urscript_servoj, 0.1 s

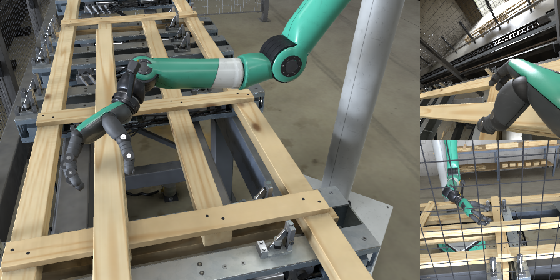R joints 41 29 68 51 -58 18, 767 -324 171, 57 67 -48, 70 -70 -14, 86, tips 21 5 153, 30 112 154, 6 112 155. Camera 1168 183 680, -70 -43 -57, -53 85 0
servoj([0.7168, 0.5055, 1.1933, 0.8944, -1.0171, 0.3102])
rq_move(70)
set_thumb([0.021, 0.005, 0.153])
set_index([0.030, 0.112, 0.154])
set_middle([0.006, 0.112, 0.155])

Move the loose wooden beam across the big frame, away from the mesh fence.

servoj([0.7118, 0.5054, 1.1922, 0.8742, -1.0176, 0.3160])
set_thumb([0.022, 0.005, 0.153])
set_index([0.030, 0.111, 0.154])
